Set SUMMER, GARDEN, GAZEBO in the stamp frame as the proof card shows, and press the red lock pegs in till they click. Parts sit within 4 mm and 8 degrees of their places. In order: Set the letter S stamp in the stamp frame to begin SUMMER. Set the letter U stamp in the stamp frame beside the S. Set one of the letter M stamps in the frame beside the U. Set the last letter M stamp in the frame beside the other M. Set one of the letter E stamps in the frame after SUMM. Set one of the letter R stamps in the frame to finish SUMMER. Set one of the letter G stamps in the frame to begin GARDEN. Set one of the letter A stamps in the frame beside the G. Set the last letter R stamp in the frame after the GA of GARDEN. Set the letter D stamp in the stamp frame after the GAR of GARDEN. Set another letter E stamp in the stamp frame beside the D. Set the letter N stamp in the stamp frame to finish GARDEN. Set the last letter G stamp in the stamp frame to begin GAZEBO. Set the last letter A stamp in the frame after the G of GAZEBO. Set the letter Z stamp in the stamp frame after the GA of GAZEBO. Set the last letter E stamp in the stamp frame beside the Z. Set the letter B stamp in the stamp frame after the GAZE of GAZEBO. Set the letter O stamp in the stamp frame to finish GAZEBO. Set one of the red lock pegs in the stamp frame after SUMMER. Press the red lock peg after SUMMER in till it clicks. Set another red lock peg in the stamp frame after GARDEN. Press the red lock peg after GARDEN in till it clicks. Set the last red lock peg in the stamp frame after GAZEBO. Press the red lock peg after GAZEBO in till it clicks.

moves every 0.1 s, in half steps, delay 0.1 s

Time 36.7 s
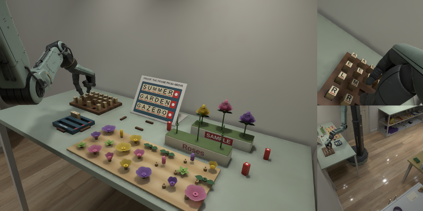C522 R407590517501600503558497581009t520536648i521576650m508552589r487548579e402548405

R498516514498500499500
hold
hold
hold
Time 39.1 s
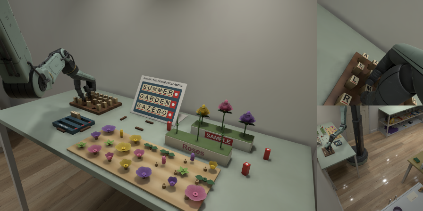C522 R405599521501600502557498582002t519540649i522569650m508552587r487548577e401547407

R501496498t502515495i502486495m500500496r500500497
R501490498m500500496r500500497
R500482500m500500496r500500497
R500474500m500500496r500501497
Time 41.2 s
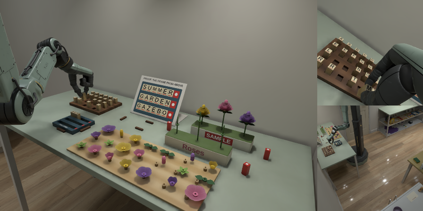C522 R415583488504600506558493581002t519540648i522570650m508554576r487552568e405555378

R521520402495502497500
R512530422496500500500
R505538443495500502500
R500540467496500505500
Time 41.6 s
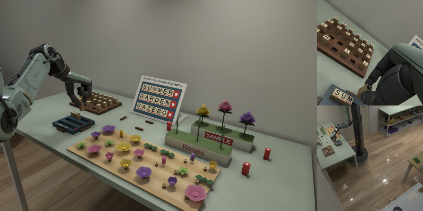C522 R418588468504600504558494581002t519540648i522570650m508554576r487552568e407555357

R498536486497498505500
R498520495
hold
hold
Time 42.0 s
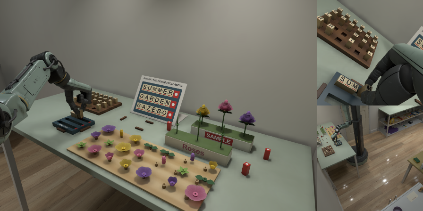C522 R418594464502600502558497582002t519540648i522570650m508554576r487552568e407555352

hold
R499500502500502500500
R498502504499506502500
R495504506498508504500
R494506508499508502500
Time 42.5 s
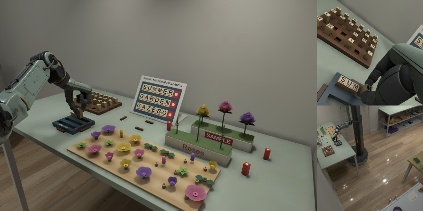C522 R418594465501600502560498580002t519540648i522570650m508554576r487552568e407555352

R496508505
R500510500500502500500
R501512498
R500512500
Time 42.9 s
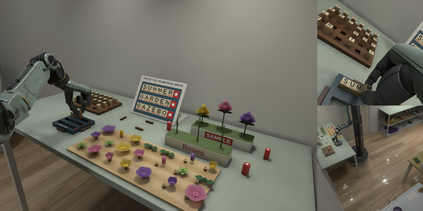C522 R417596466500600501563499578002t519540648i522570650m508554576r487552568e407555354

R499512502
R499510502
R498510499
R499512497
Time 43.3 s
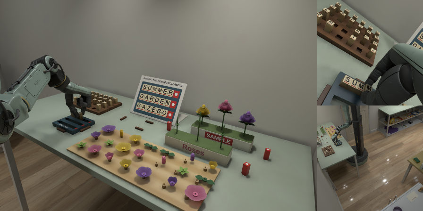C522 R417599466501600501562499578002t519540648i522570650m508554576r487552568e407555354

R500510500
Rt503515496i502487496r500500499
R500502500
hold
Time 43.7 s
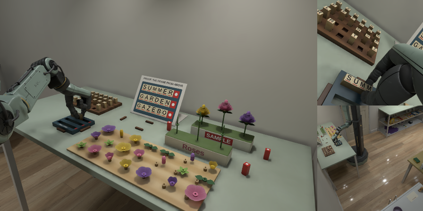C522 R417600466501600501562499578002t520540648i522570650m508554576r487552567e407555354

hold
R500500500
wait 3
Rt502509497i501490497
Rt500502499i500498499
R500502500t500499500i500501500
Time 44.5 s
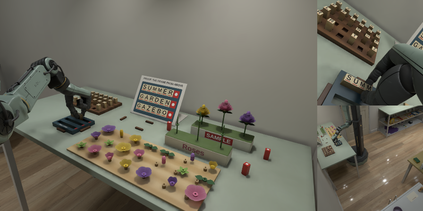C522 R417600466500600501562499578003t520540648i522570650m508554576r487552567e407555353

hold
Rt500499500i500501500
Ri500501500
Rt500497500i499504500
Rt501497500
Rt500498500m500500502r500499502
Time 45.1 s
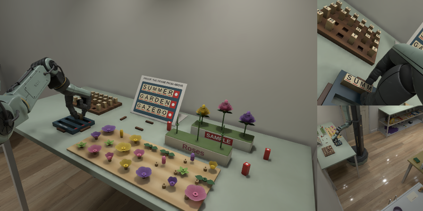C522 R417600466500600501562499578009t520536648i521575651m508554576r487552567e407555353

Rm500497505r500497507
Rm500499508r500497509
Rm500500505r500498508
R500498500m500500503r500500505
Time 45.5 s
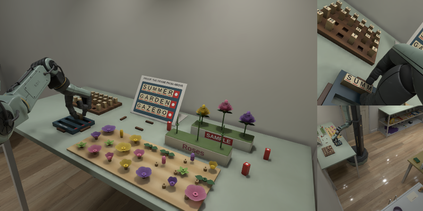C522 R417600466500600501562499578009t520536648i521576651m508552583r487548575e407555353

R500496500m500500503r500500503
R500494500r500500502
R500488500m500500503
R500482500m500500503
